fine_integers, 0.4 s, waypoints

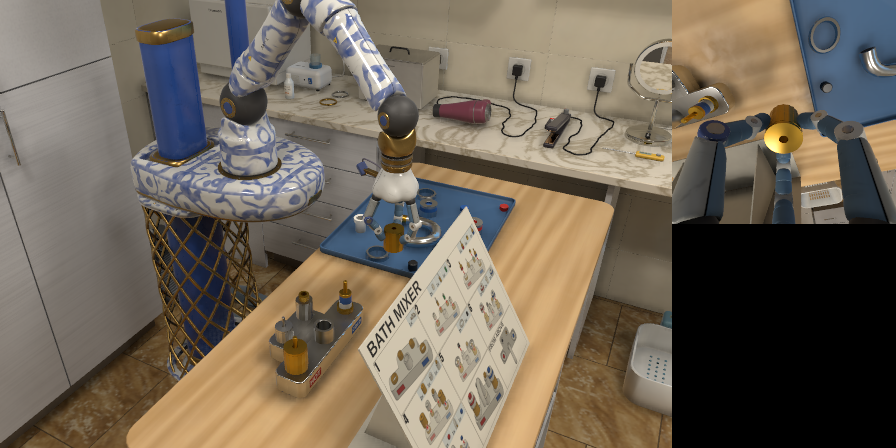R 520 -127 150, 0 1 -100, 72 70 1, 35, tips 0 -26 145, 22 13 146, -22 12 145. Base. Camera 959 -1096 810, -44 74 -52, 86 50 -2
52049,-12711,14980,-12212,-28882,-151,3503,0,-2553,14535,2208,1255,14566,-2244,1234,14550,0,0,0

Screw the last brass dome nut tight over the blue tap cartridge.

48533,-27236,15735,-4927,-30953,-166,2002,0,-496,13523,-377,-174,13067,456,-66,13050,4,9,0
